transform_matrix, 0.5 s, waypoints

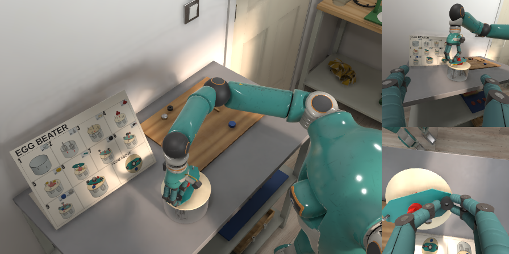R 518 -90 141, 0 1 -100, 66 75 0, 15, tips 0 -16 145, 12 16 147, -12 15 147. L 454 196 197, 36 -93 -7, -93 -37 0, 126, tips 0 75 145, 12 -74 147, -12 -74 147. Base. Camera 574 609 1170, -9 -69 -72, -99 14 0
right matrix: -0.747 0.665 -0.004 0.518 0.664 0.747 0.007 -0.090 0.007 0.003 -1.000 0.141; gripper: 0.015; thumb: 0.000 -0.016 0.145; index: 0.012 0.016 0.147; middle: -0.012 0.015 0.147
left matrix: 0.024 -0.931 0.365 0.454 -0.065 -0.365 -0.929 0.196 0.998 -0.002 -0.069 0.197; gripper: 0.126; thumb: 0.000 0.075 0.145; index: 0.012 -0.074 0.147; middle: -0.012 -0.074 0.147
base: 0.000 0.000 0.000

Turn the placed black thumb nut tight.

right matrix: 0.039 0.999 -0.001 0.516 0.999 -0.039 -0.003 -0.088 -0.003 -0.001 -1.000 0.141; gripper: 0.000; thumb: 0.000 -0.006 0.141; index: 0.012 0.007 0.143; middle: -0.012 0.006 0.144
left matrix: 0.024 -0.931 0.365 0.454 -0.065 -0.365 -0.929 0.196 0.998 -0.002 -0.070 0.197
